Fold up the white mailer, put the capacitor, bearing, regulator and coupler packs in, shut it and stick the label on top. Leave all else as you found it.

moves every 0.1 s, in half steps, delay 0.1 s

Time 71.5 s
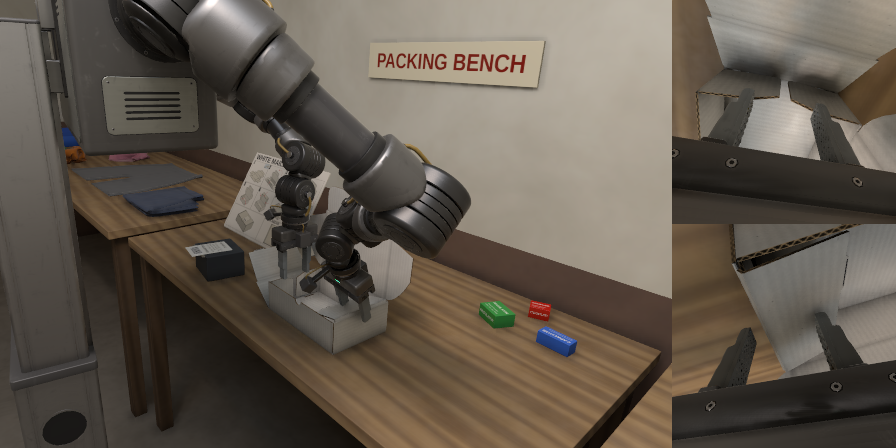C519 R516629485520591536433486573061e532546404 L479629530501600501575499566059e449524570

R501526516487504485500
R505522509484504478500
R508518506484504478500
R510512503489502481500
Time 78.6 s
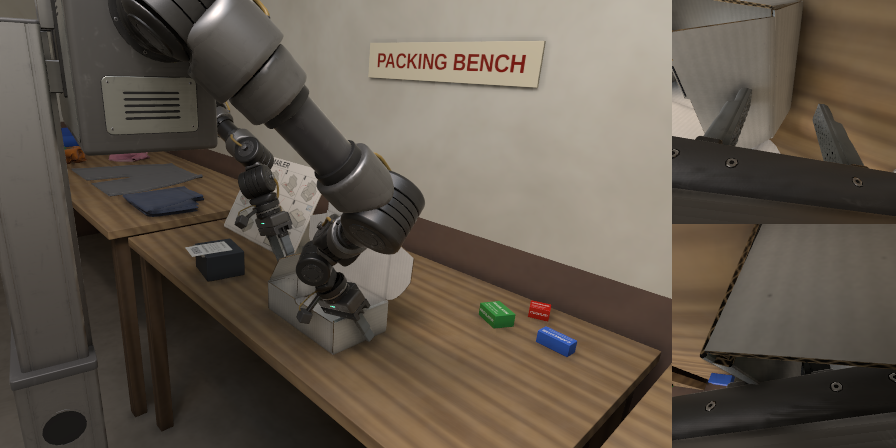C519 R522644483551585514437526573027e522552423 L476623530539591484451535580063e411534586

L542532462500486490500
L534534473509484495500
L523530487520484503500
L515528497530484510500
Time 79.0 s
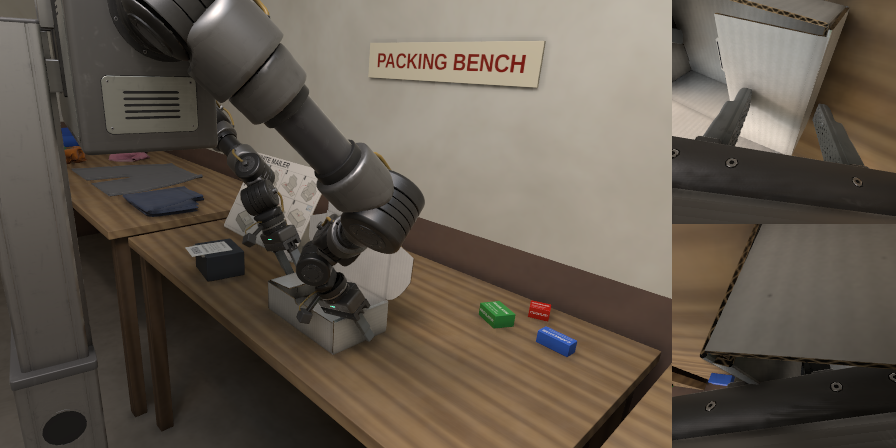C519 R522644483551585514437526573027e522552423 L482628525545589491446535576064e414540581

L512524501535486514500
L511522506538490517500
L510520510539492515500e548546426
L506520515539494515500e521560418
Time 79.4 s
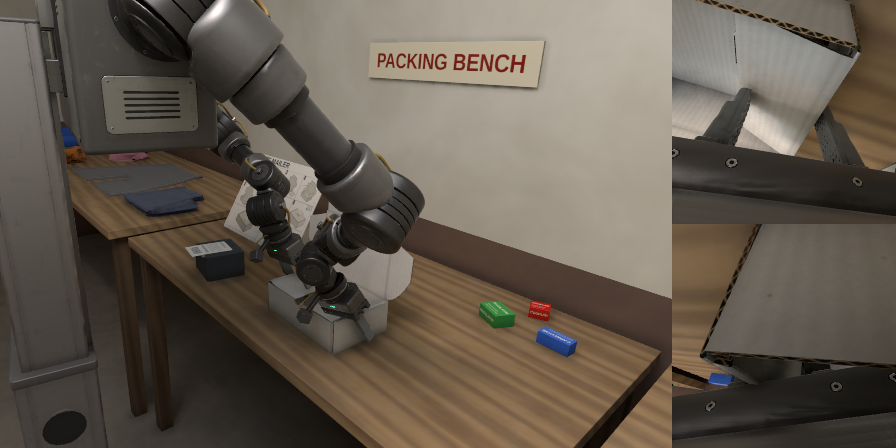C519 R522644483551585513437526573027e522552423 L484633524536592517437511577064e425547570

L501522518539496515500e498566418
L493524525536498515500e490556429
L486528535533500516500e492538448
L485526536525502514500
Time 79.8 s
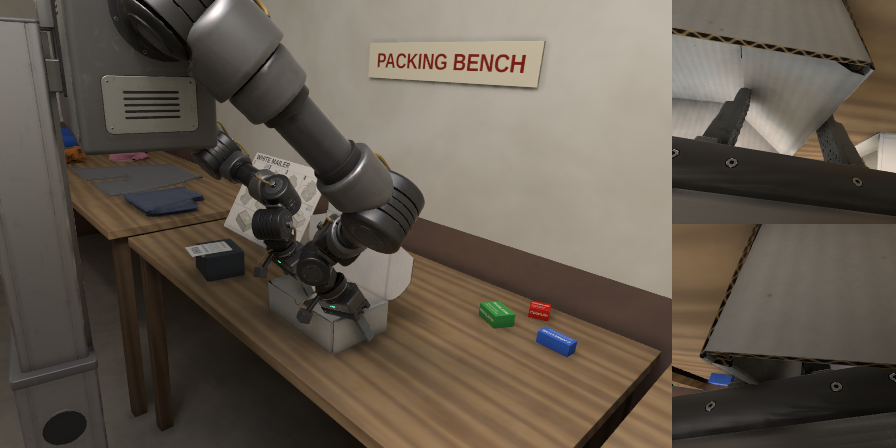C519 R522644483551585513437526573027e522552423 L483636527527588540435486575064e427558555

L490520530515500509500
L497512518
L500506510503500502500
L502504504
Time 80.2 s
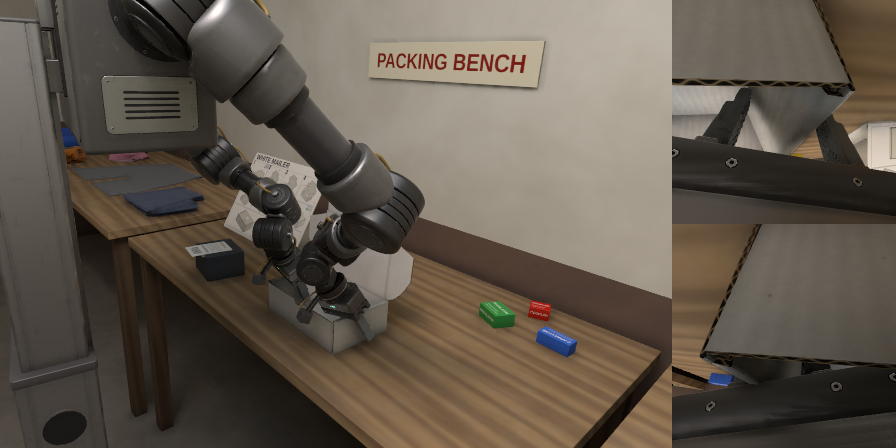C519 R522644483551585513437526573027e522552423 L480639532522585548436475573064e426561551

hold
hold
L502504504499500502460
L502506504499500502460
L501510506500500500460
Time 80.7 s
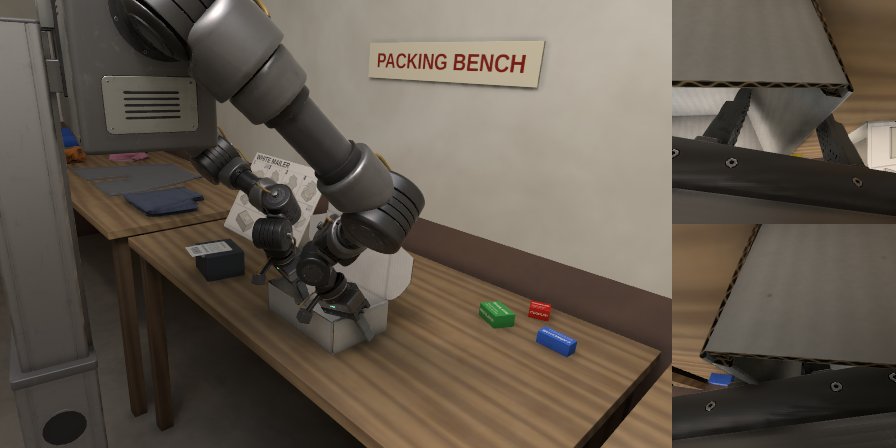C519 R522644483551585514437526573027e522552423 L480639532522585548437475573064e426561551

L498512509502500501460
L495510516503500502470
hold
R508518496501500496500
